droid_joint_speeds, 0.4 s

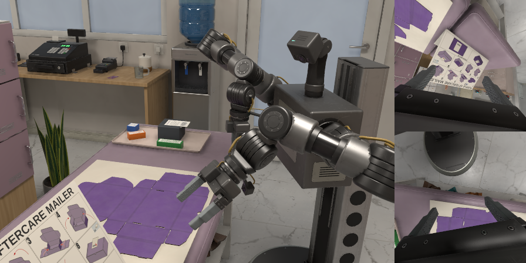R joints 127 -3 -89 121 -68 31 -140, 316 25 178, 0 0 -100, 0 100 0, 110. L joints 145 73 -121 122 -71 -17 142, 542 486 247, 76 11 -64, -14 99 0, 110. Torso joints 494. Base. Camera 630 1265 736, -13 -93 -36, -99 13 1

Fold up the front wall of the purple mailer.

[-0.03, 0.00, 0.03, 0.00, -0.05, -0.01, 0.77, 0.16, -0.11, -0.18, 0.02, -0.14, 0.04, 0.31, -0.27, 0.00, 0.000, 0.000, 0.000, 0.000]
